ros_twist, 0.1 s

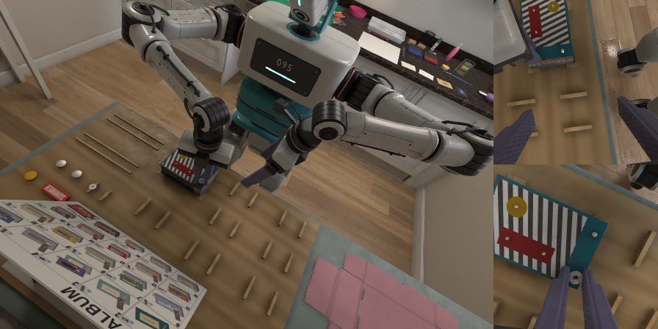R 456 -43 77, 0 0 -100, -26 97 0, 17. L 382 82 163, 0 -34 -94, -100 0 1, 109. Camera 793 135 684, -61 -12 -78, -47 86 23

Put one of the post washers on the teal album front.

right_twist: {linear: {x: -0.002, y: -0.001, z: -0.023}, angular: {x: 0.01, y: -0.03, z: 0.00}}
right_gripper: {position: 0.000}
left_twist: {linear: {x: 0.000, y: 0.000, z: 0.000}, angular: {x: 0.00, y: 0.00, z: 0.00}}
left_gripper: {position: 0.109}
